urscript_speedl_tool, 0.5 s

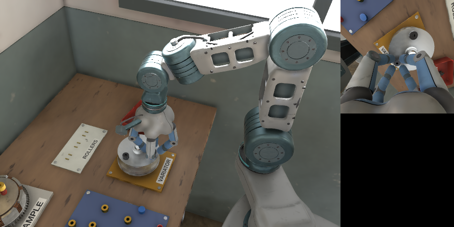R -12 670 562, 0 100 0, 10 0 100, 21, tips 0 -20 157, 20 0 157, 0 20 157, -20 0 157. Camera 764, 4 69 72, 100 -5 0

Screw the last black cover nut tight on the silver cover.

speedl(in_tool([0.000, 0.000, 0.000, 0.01, -0.01, -1.99]), a=5)
rq_move(219)
set_thumb([0.000, 0.000, 0.000])
set_index([0.000, 0.000, 0.000])
set_middle([0.000, 0.000, 0.000])
set_ring([0.000, 0.000, 0.000])
